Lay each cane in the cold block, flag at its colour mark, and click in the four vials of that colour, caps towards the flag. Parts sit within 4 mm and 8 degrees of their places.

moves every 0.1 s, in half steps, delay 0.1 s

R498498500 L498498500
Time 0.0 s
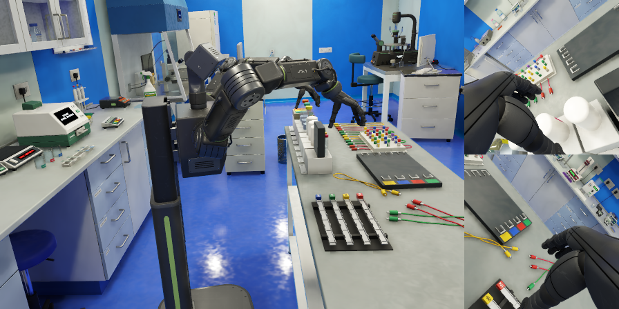C518 R588580561500600500599500516081t513490603i518589604m503590605r489590602l476588586e506537510 L577588676500600500401500484081t513510603i518411604m503410605r489410602l476412586e495549720

R498496500 L498496500
R498488500e502488502 L498488500e502490500
R496476500e502476502 L498476500e502476500
R496460500e502460500 L496462500e502462500
R496448500e502450502 L496448500e502450500
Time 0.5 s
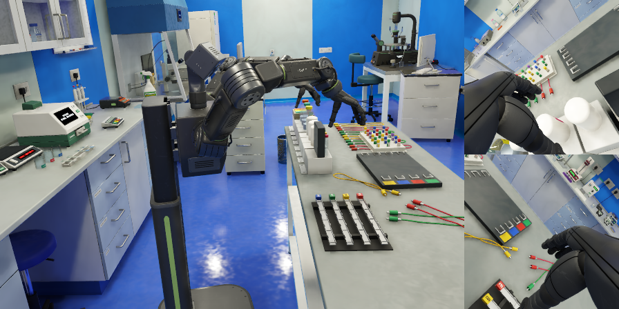C518 R588578561500600500599500516081t513490603i518589604m503590605r489590602l476588586e506534510 L578586676500600500401500484081t513510603i518411604m503410605r489410602l476412586e495546720

R498434500e502442502 L496434500e502442498
R498428500e502438504 L498428500e502438498
R498428500e502438504 L498428500e502436498
R498432500e502438502 L498432500e502438498
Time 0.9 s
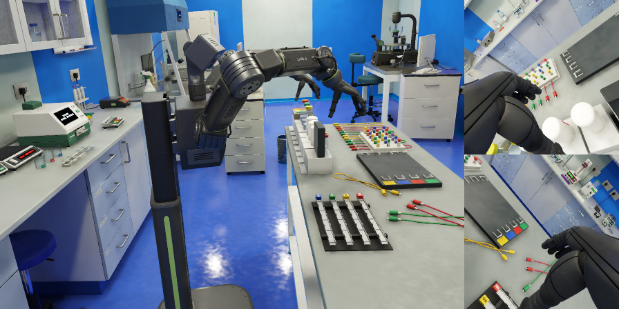C518 R588569561500600500599500516081t513490603i518589604m503590605r489590602l476588586e505525510 L577576676500600500401500484081t513510603i518411604m503410605r489410602l476412586e495537720

R498436500e502440502 L498436500e502440498
R498440500e502442502 L498440500e502442500
R498444500e502442502 L498444500e502444500
R496442500e502442502 L498442500e502444500
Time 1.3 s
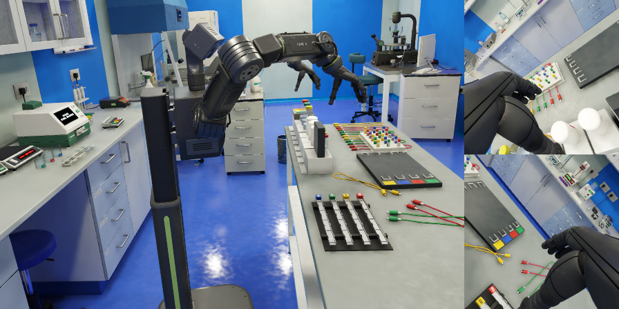C518 R588559561500600500599500516081t513490603i518589604m503590605r489590602l476588586e505516511 L577567676500600500401500484081t513510603i518411604m503410605r489410602l476412586e495528720

R496444500e502442500 L496444500e502444500
R496442500e502442500 L496442500e502442500
R498442500e504442500 L496442500e502440500
R498438500e504440502 L498438500e502440498
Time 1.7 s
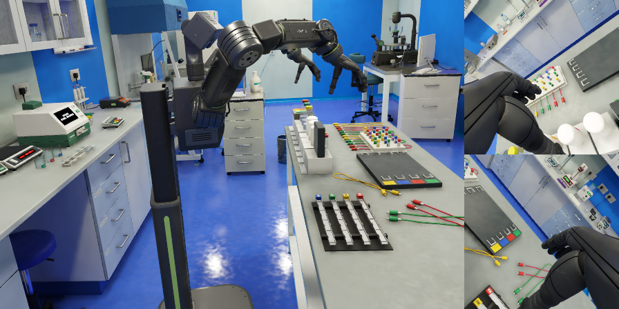C518 R588552561500600500599500516081t513490603i518589604m503590605r489590602l476588586e505510510 L577559676500600500401500484081t513510603i518411604m503410605r489410602l476412586e494522720

R498438500e504440502 L498438500e502440498
R498438500e502440502 L498438500e502440498
R496440500e502440502 L498440500e502442500
R496440500e502440502 L496440500e502442500
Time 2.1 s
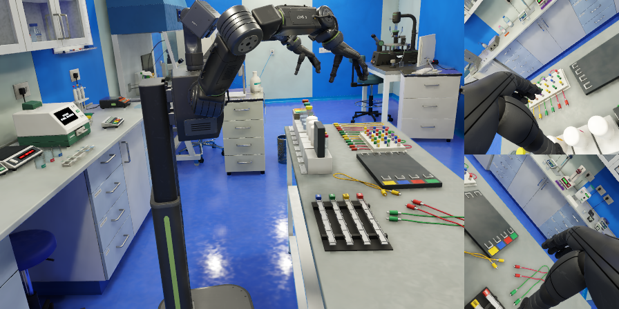C518 R588541561500600500599500516081t513490603i518589604m503590605r489590602l476588586e505498510 L577549676500600500401500484081t513510603i518411604m503410605r489410602l476412586e494510720

R496440500e502440502 L496442500e502442500
R498446500e504442500 L496446500e502442500
R498456500e504446500 L498456500e502446502
R498470500e504460500 L498470500e502462500
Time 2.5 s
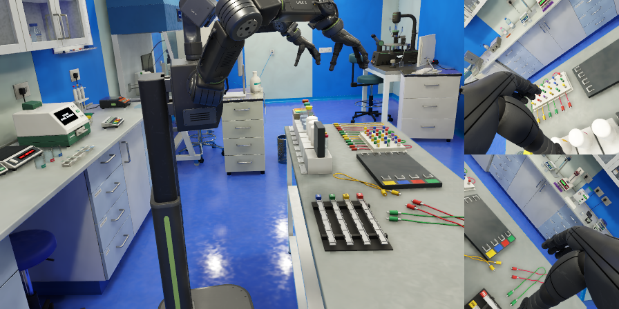C518 R588534561500600500599500516081t513490603i518589604m503590605r489590602l476588586e505492510 L577541676500600500401500484081t513510603i518411604m503410605r489410602l476412586e494504720

hold
hold
hold
hold
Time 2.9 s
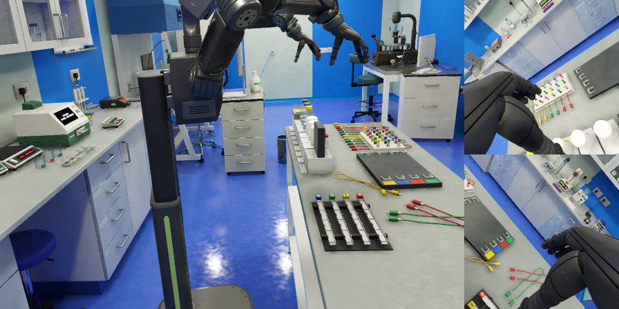C518 R588530561500600500599500516081t513490603i518589604m503590605r489590602l476588586e506487510 L577538676500600500401500484081t513510603i518411604m503410605r489410602l476412586e495499720

B501500497
B502498488
B505495473
B507492457
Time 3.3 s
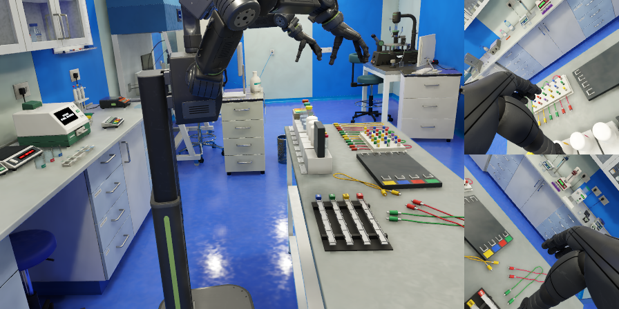C518 R588530559500600500599500514081t513490603i518589604m503590605r489590602l476588586e505487509 L579538674500600500401500486081t513510603i518411604m503410605r489410602l476412586e496499720

B510490444
B511488434
B512486428
B513486425
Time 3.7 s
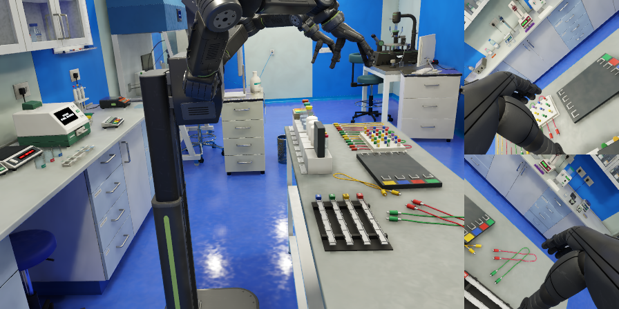C518 R581530528500600500600500494081t513490603i518589604m503590605r489590602l476588586e489487496 L595538643500600500400500506081t513510603i518411604m503410605r489410602l476412586e523499703

B513486425
B512487429
B510488437
B509491448
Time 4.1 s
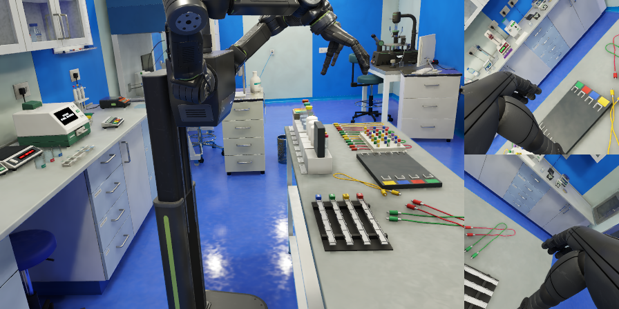C518 R568530499500600500597500474081t513490603i518589604m503590605r489590602l476588586e471487486 L604538608500600500403500526081t513510603i518411604m503410605r489410602l476412586e546499682

B507493461
L498498508 B504496476
B502498489
B503499489
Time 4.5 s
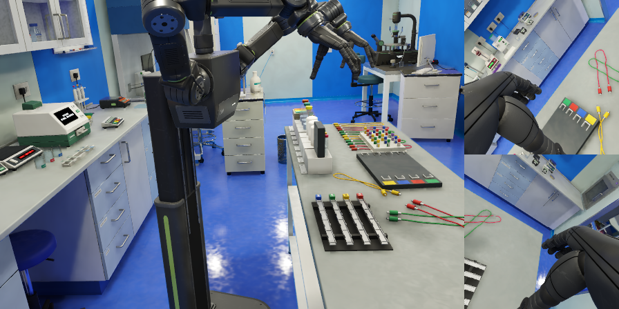C518 R561530488500600501594500467081t513490603i518589604m503590605r489590602l476588586e464487483 L606538594500600501406500533081t513510603i518411604m503410605r489410602l476412586e554499673

B506499477
B509498460
B513496446
B516494435
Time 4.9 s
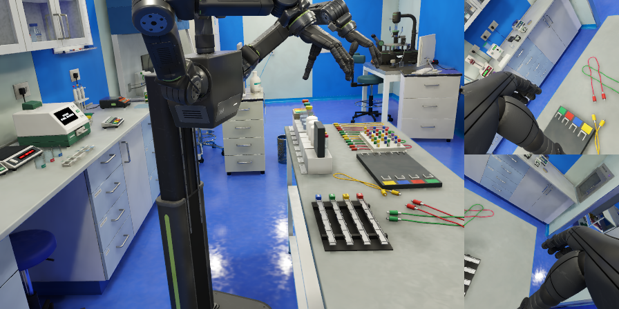C518 R552530478500600500590500457081t513490603i518589604m503590605r489590602l476588586e455487482 L608538579500600500410500543081t513510603i518411604m503410605r489410602l476412586e565499661

B518494428
B518494425
B518494426
B517494429
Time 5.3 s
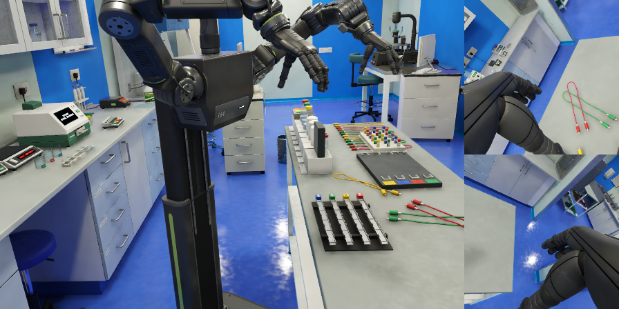C518 R531530456500600500579500439081t513490603i518589604m503590605r489590602l476588586e437487481 L608538543500600500421500561081t513510603i518411604m503410605r489410602l476412586e582499634

B515495436
B512496447
B509497461
B506498476
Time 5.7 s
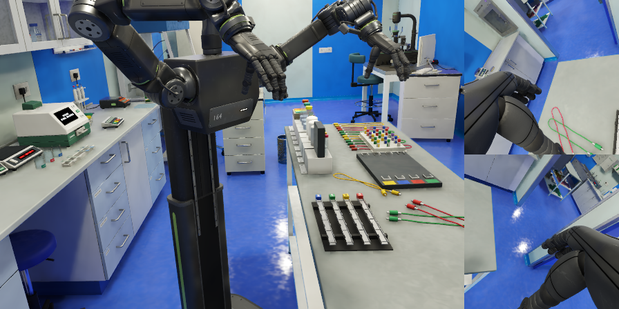C518 R513530443500600500569500427081t513490603i518589604m503590605r489590602l476588586e424487483 L602538517500600500431500573081t513510603i518411604m503410605r489410602l476412586e591499611

hold
hold
hold
hold
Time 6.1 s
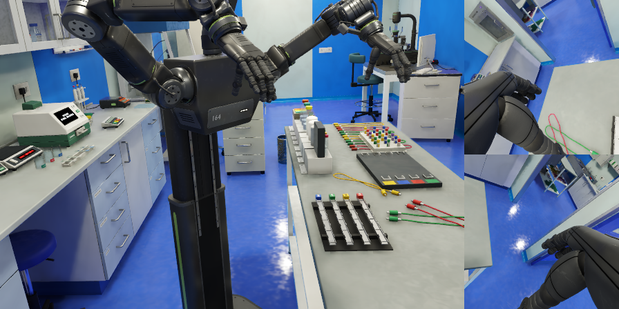C518 R511530443500600500568500426081t513490603i518589604m503590605r489590602l476588586e422487484 L601538515500600500432500574081t513510603i518411604m503410605r489410602l476412586e592499609

hold
hold
hold
hold
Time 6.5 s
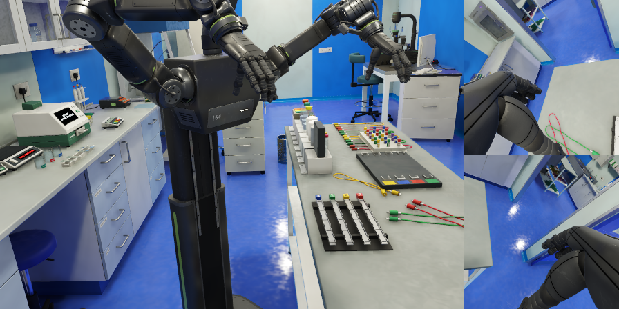C518 R511530442500600500568500426081t513490603i518589604m503590605r489590602l476588586e423487484 L601538515500600500432500574081t513510603i518411604m503410605r489410602l476412586e592499608

hold
hold
hold
Li501500500r500511501l500503502
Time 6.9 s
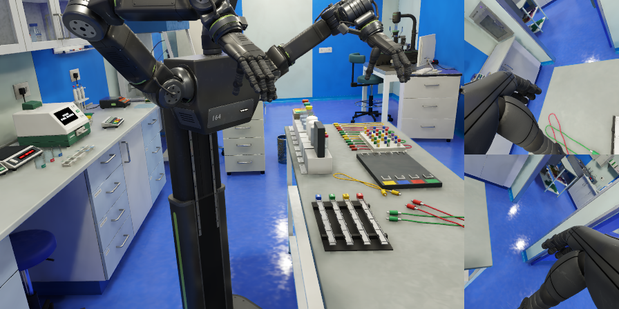C518 R511530443500600500568500426081t513490603i518589604m503590605r489590602l476588586e423487484 L601538515500600500432500574081t513510603i518411604m503410605r489410602l476412586e592499609

Lm501500500r500539494l501520506
Li502500500m502500500r501551474l505547495
Lr502541458l506551471
Lr502519461l504532461
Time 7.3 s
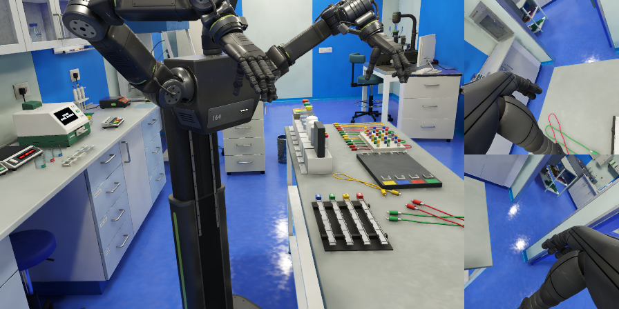C518 R511530443500600500568500426081t513490603i518589604m503590605r489590602l476588586e423487484 L601538515500600500432500574081t513510603i520411604m505410605r491462578l481459581e592499609

Lr500504478l501509472
Lr501500492
L498500502t500499500i500503501m500501500l500499495
L494524504500504500500t500494501i500509501m500507500
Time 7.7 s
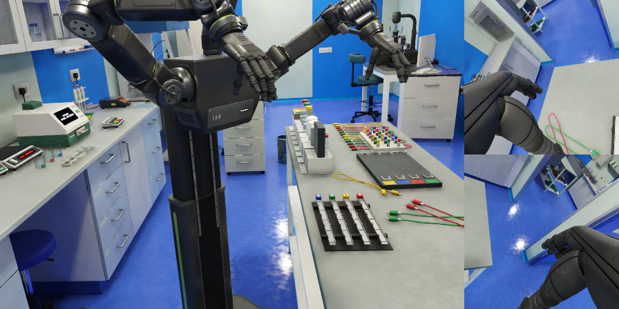C518 R511530443500600500568500426081t513490603i518589604m503590605r489590602l476588586e423487484 L601538515500600500432500574081t513510603i520412604m505411605r492466556l482468553e592499609

L490558508500510500500t500488501i500514501m500512500
L488578510500522500500t500485501i500512500m500512500
L486582510500534500500t500487500i500510500m500512500
L488576510500546500500t500488500i500511500m500512500
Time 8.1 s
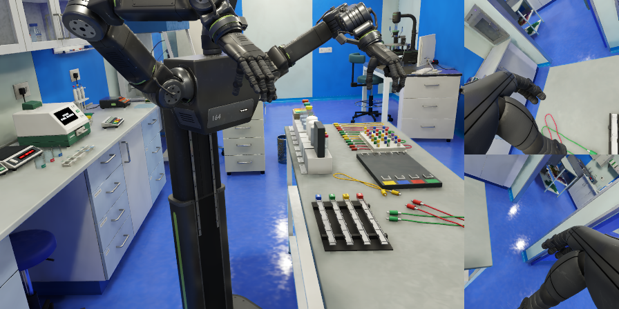C518 R511530443500600500568500426081t513490603i518589604m503590605r489590602l476588586e423487484 L600547516500600500439500579057t513495605i520427605m505424605r492466556l482467550e594503610

L488570510500552500500t500487500i500511500m500512500e518544522
L488566510498554500500t500494500i500510500m500511500
L488566510498554500500t500496500m500505500
L486566508498554500500t500497500m500504500
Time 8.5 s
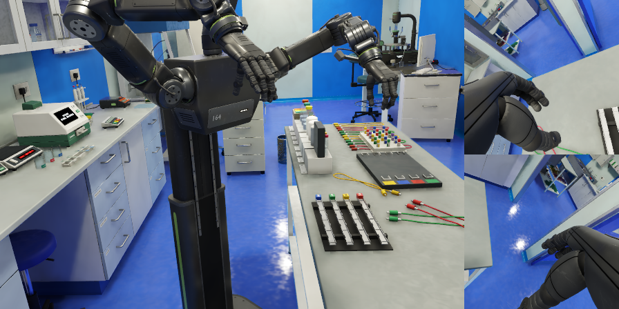C518 R511530443500600500568500426081t513490603i518589604m503590605r489590602l476588586e423487484 L598558517500600500463500593034t513485605i520439606m505438605r492466556l482467550e597510614

L488566508500554500500t500497500
L488566508500554500500t500495499i500503499m500504499r500500499
L488566508500554500500t500499500i500499500m500501500
L488566508500554502500t500499500i500499500
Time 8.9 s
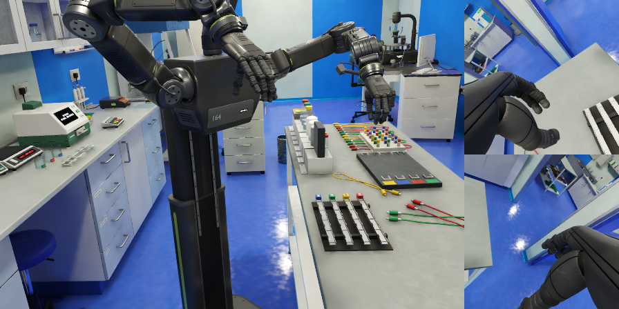C518 R511530443500600500568500426081t513490603i518589604m503590605r489590602l476588586e423487484 L596567518501600500488500599028t513481604i520442605m505441605r492466556l482467550e599516615

L488566508500554500500
L488566508500554500500e510536490
L488566508498554500500
L488566508498554500500
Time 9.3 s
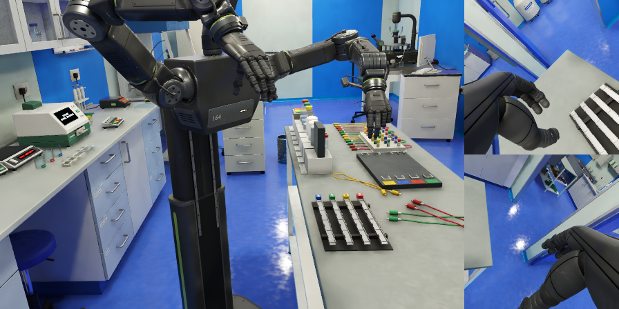C518 R511530443500600500568500426081t513490603i518589604m503590605r489590602l476588586e423487484 L595579519500600500520499598029t513481604i520440605m505440605r492466555l482467550e601524615

L488566508498554500500
L488566508500554500500
L488566508500554500500
L488566508500554500500
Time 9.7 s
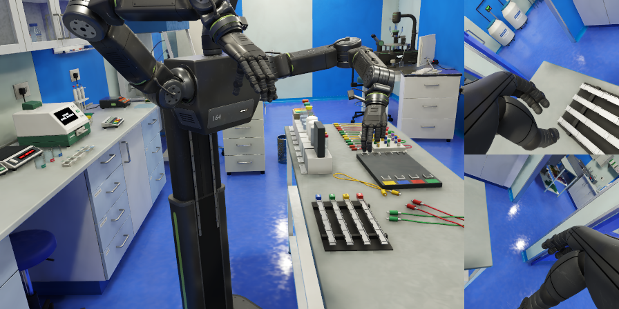C518 R511530443500600500568500426081t513490603i518589604m503590605r489590602l476588586e423487484 L593588520500600500543500590029t513481604i520440605m505440605r492466555l482467550e602529613

L488566508500554500500
L488566508500554500500e504538460
L488566508500556500500e502534460
L488566508498554500500
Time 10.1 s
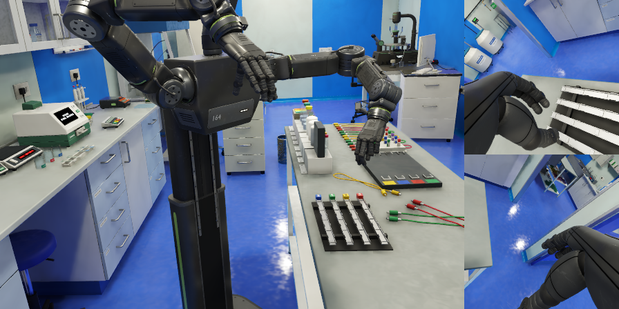C518 R511530443500600500568500426081t513490603i518589604m503590605r489590602l476588586e423487484 L592598521500600501567499574029t513481604i520440605m505440605r492466555l482467550e603535608

L486566508498554500500
L488566508498554500500
L488566508500554500500
L488566508500556500500
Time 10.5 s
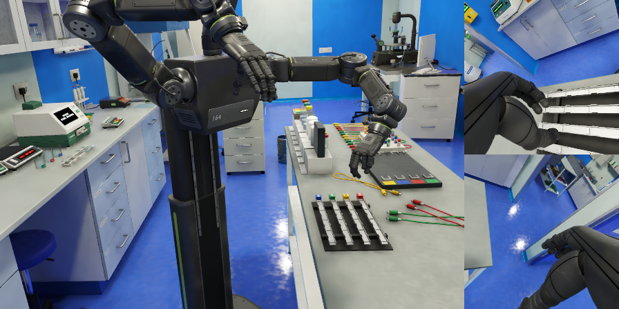C518 R511530443500600500568500426081t513490603i518589604m503590605r489590602l476588586e423487484 L590610522500600500587500549029t513481604i520440605m505440605r492466555l482467550e603543600

L488566508500554500500
L488566508500554500500
L488566506500554500500e486534440
L490566506500554500500
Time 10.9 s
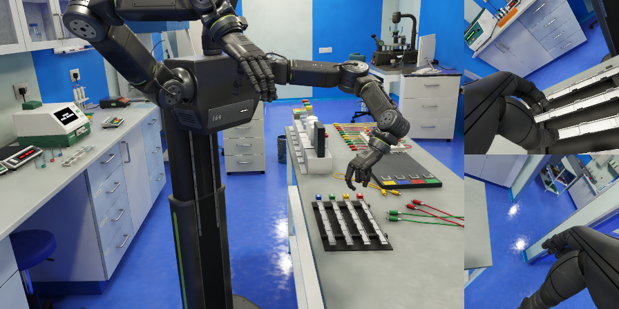C518 R511530443500600500568500426081t513490603i518589604m503590605r489590602l476588586e423487484 L589620522500600500598500522029t513481604i520440605m505440605r492466555l482467550e602549593

L490570506500554500500
L492578506500544500500
L494586504500530498500
L496572502500518498500
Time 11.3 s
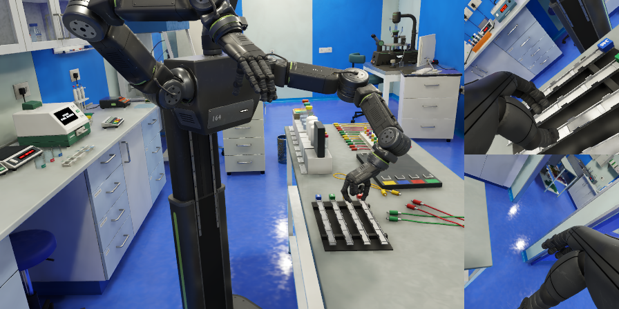C518 R511530443500600500568500426081t513490603i518589604m503590605r489590602l476588586e423487484 L588632523499600500600501498029t513481604i520440605m505440605r492466555l482467550e599555584

L498548502
hold
hold
hold
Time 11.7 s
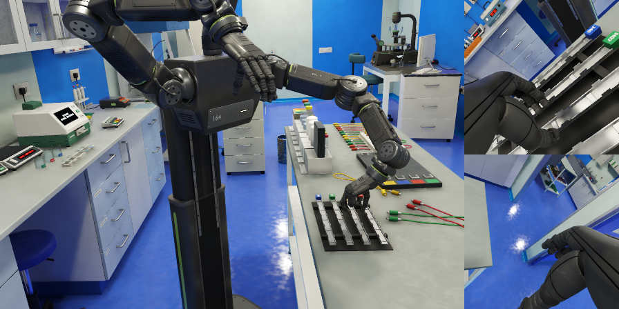C518 R511530443500600500568500426081t513490603i518589604m503590605r489590602l476588586e423487484 L587638523500600500600500494029t513481604i520440605m505440605r492466555l482467550e597559582

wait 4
L498496504
hold
hold
hold
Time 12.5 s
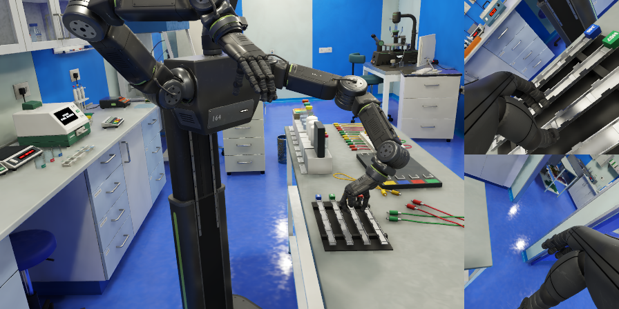C518 R511530443500600500568500426081t513490603i518589604m503590605r489590602l476588586e423487484 L587638523500600500600500494029t513481604i520440605m505440605r492466555l482467550e597559582

L500508502
L500518500
L498526500
L498530502e490516482
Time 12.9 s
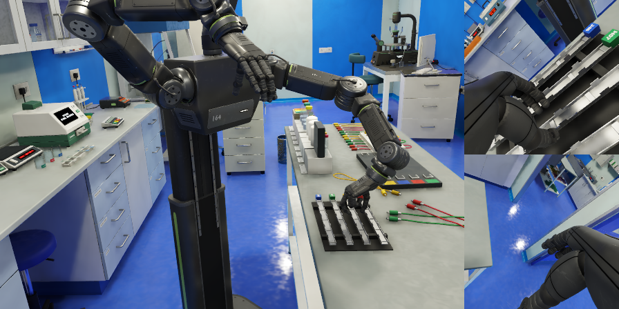C518 R511530443500600500568500426081t513490603i518589604m503590605r489590602l476588586e423487484 L588639523500600500600500494029t513481604i520440605m505440605r492466555l482467550e597560582

L498528502
L498522502
L498514502
hold
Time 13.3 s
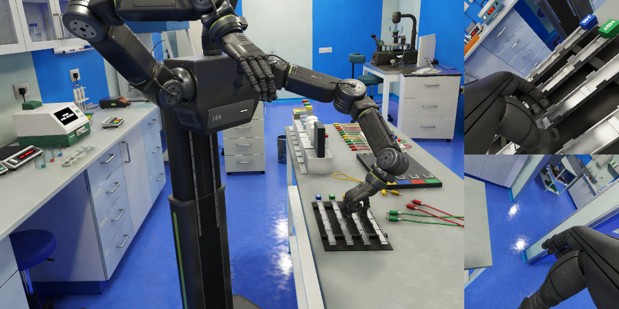C518 R511530443500600500568500426081t513490603i518589604m503590605r489590602l476588586e423487484 L587644523500600500600500494029t513481604i520440605m505440605r492466555l482467550e595562580

hold
L500500502
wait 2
Lt500497500i500503500m500503500
Lt500495500i500505500m500505500
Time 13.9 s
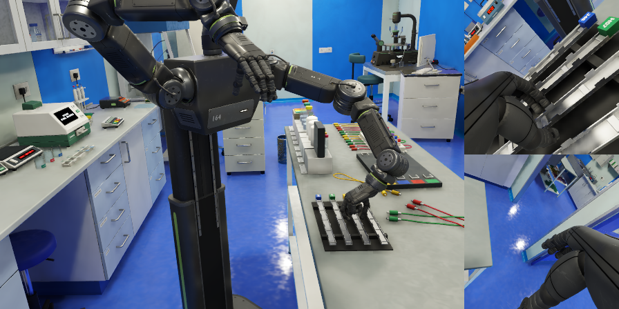C518 R511530443500600500568500426081t513490603i518589604m503590605r489590602l476588586e423487484 L587644523500600500600500494028t513481604i520440605m505441605r492466555l482467550e595562580

Li500505500m500505500
Lt500496500i500505500m500505500
Lt500496500i500505500m500504500
Lt500496500m500503500
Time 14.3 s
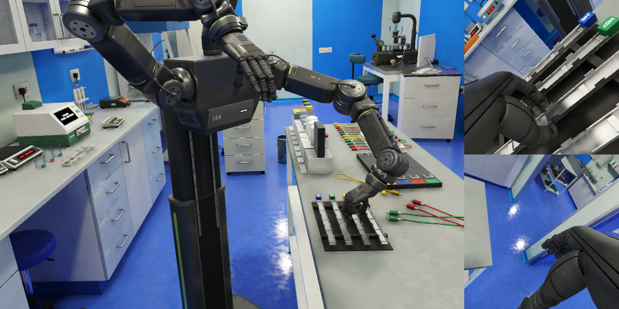C518 R511530443500600500568500426081t513490603i518589604m503590605r489590602l476588586e423487484 L587644523500600500600500494018t513476604i520446605m505446605r492466555l482467550e595562580

Lt500498499i500501499m500501499
Lt500494498i500503499m500503499r500500499l501500498
Lt501490497i499504498m500504498r500500497
hold
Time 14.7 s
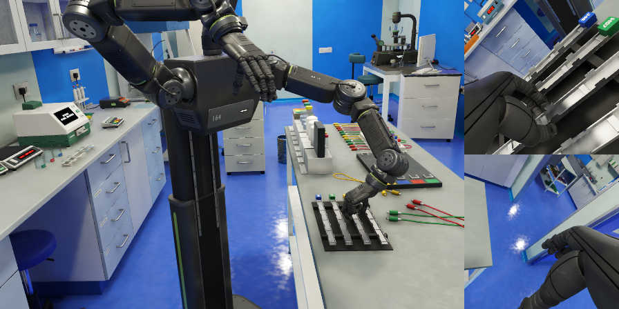C518 R511530443500600500568500426081t513490603i518589604m503590605r489590602l476588586e423487484 L588644523500600500600500494015t513475604i520448605m505447605r492466554l482467549e595562580

Li499505499m500505498l500500498
Lr499500498
Lr499500498l500500498
Lr500500498l501500498
hold
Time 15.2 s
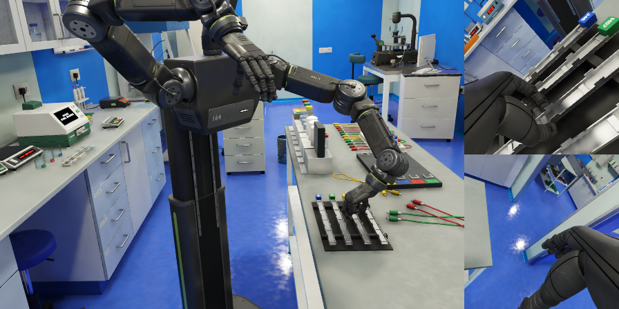C518 R511530443500600500568500426081t513490603i518589604m503590605r489590602l476588586e423487484 L587644523500600500600500494014t513474604i520448605m506448605r492466551l482467546e595562580

L498496502r500500498l500500498
L498476502500498500500
L500452504500496500500
L504434512498482500500r500499499l500499499
L510428524498468500500
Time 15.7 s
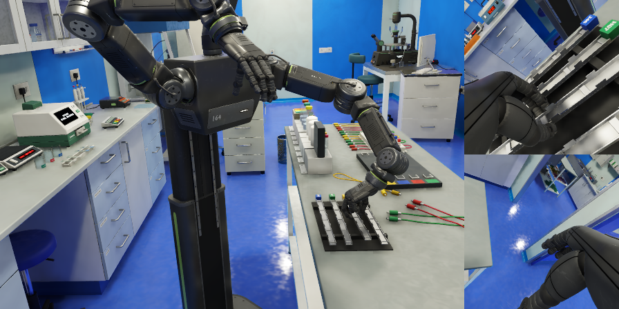C518 R511530443500600500568500426081t513490603i518589604m503590605r489590602l476588586e423487484 L587640523500600500600500495014t513474604i520448605m506448605r492466549l482467544e597559582

L516440538500456502500e528458582
L522456552500450502500e526462586
L526474560500446502500r500499499l500499499e520474590
L528486564500446502500
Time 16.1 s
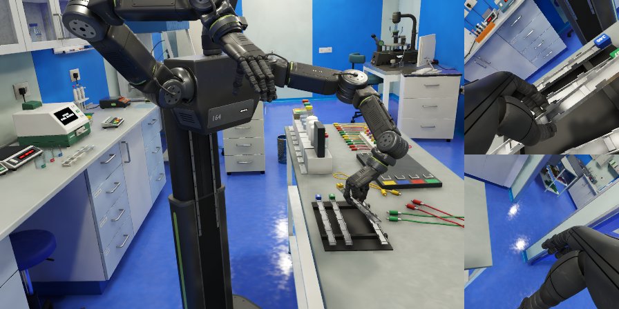C518 R511530443500600500568500426081t513490603i518589604m503590605r489590602l476588586e423487484 L590632528500600500599500517014t513474604i520448605m506448605r492465548l482466544e601553596

L530494566500446502500
L530498568500446502500
L530498568500446502500
L528500568500446500500
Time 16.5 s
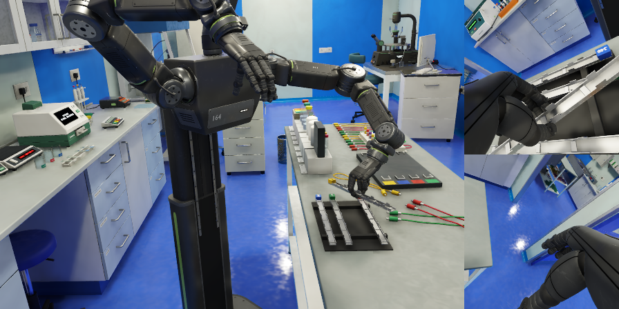C518 R511530443500600500568500426081t513490603i518589604m503590605r489590602l476588586e423487484 L595631538500600499590501544014t513474604i520448605m506448605r492465547l482465543e602551611

L528500568500446500500
L528500568500446500500
L530498566500446502500e482484582
L530498566500446502500e480478578
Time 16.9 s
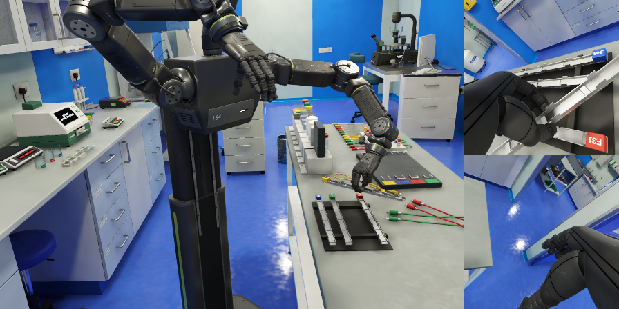C518 R511530443500600500568500426081t513490603i518589604m503590605r489590602l476588586e423487484 L599631547500600499576501565014t513474604i520448605m506448605r492465547l482465543e601550622

L530498566500446500500
L528498566500446500500
L528498566500446500500
L530498566500446500500
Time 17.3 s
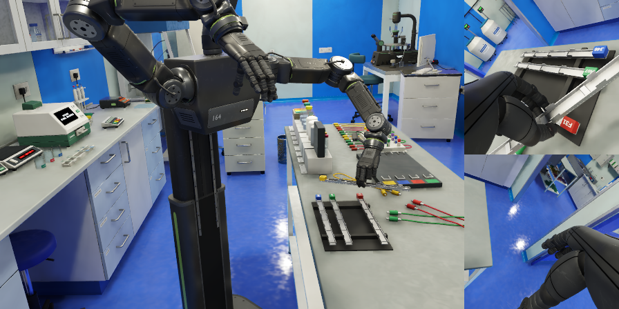C518 R511530443500600500568500426081t513490603i518589604m503590605r489590602l476588586e423487484 L603631557499600499554501584014t513474604i520448605m506448605r492465547l482465543e597547634

L530498566500446500500
L530500566500446500500
L528500568500446502500
L528500568500446502500
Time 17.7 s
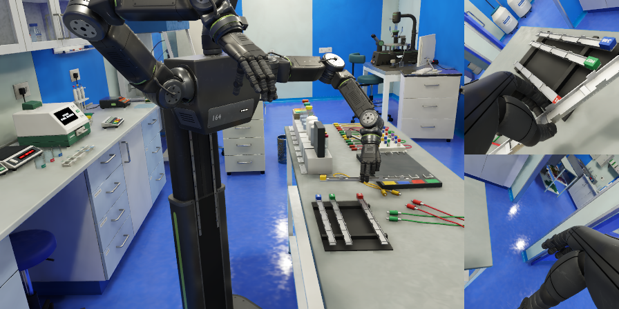C518 R511530443500600500568500426081t513490603i518589604m503590605r489590602l476588586e423487484 L608631567499600499528501596014t513474604i520448605m506448605r492465547l482465543e592545644

L528498568500446500500
L530498566500444500500
L528498566500446500500
L530498566500446500500
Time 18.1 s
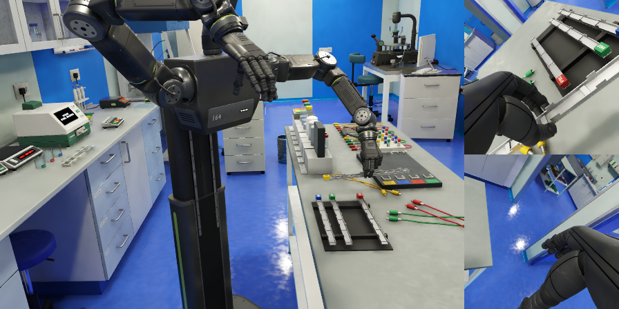C518 R511530443500600500568500426081t513490603i518589604m503590605r489590602l476588586e423487484 L613631577499600499499501600014t513474604i520448605m506448605r492465547l482465543e586543653

L528498566500446500500
L528498566500446500500
L528498566500446500500
L530498566500446500500
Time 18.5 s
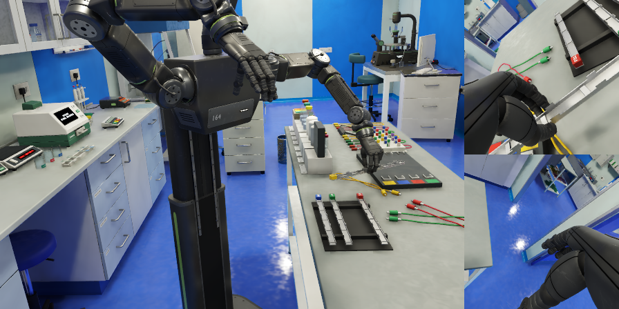C518 R511530443500600500568500426081t513490603i518589604m503590605r489590602l476588586e423487484 L618631588499600498468501595014t513474604i520448605m506448605r492465547l482465543e580541660

Re502498500 L530498566500446500500e470492528
L530498566500444500500
L528498566500444500500
L528498564500444500500
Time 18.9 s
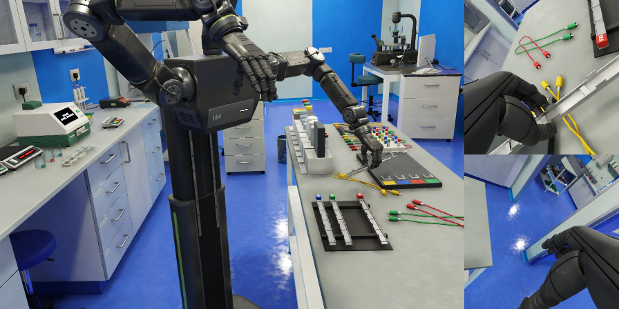C518 R511530443500600500568500426081t513490603i518589604m503590605r489590602l476588586e423487484 L622631597499600498445501584014t513474604i520448605m506448605r492465547l482465543e577540663

L530498566500444500500
L530498566500444500500
L530498566500444500500
L530498566500446500500
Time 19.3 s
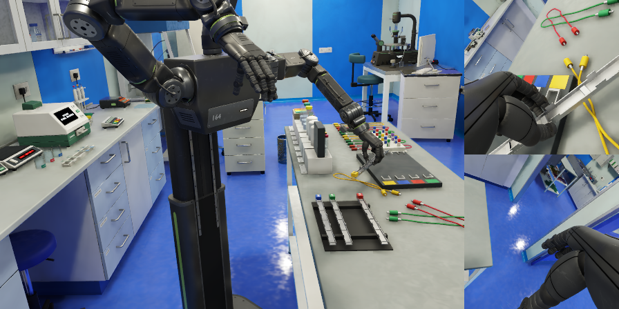C518 R511530443500600500568500426081t513490603i518589604m503590605r489590602l476588586e423487484 L628631608499600498421501561014t513474604i520448605m506448605r492465547l482465543e570542668

L528498566500446500500e468530518
L528498566500446500500e470528516
L528500566502444500500e472530514
L528502566502446500500
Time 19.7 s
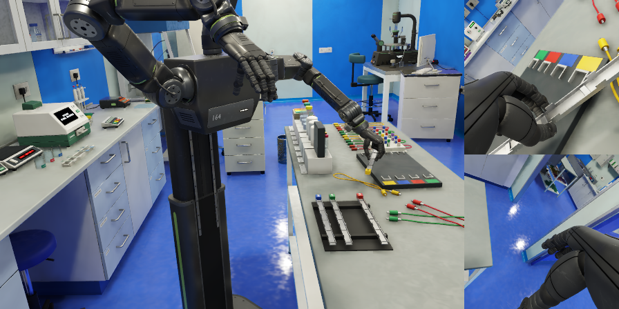C518 R511530443500600500568500426081t513490603i518589604m503590605r489590602l476588586e423487484 L632631618499600498407500537014t513474604i520448605m506448605r492465547l482465543e565546671

L528512564500446500500e496518500
L526526560500450500500e508510494
L518538544500462498500e522504486
L510546526e532500480
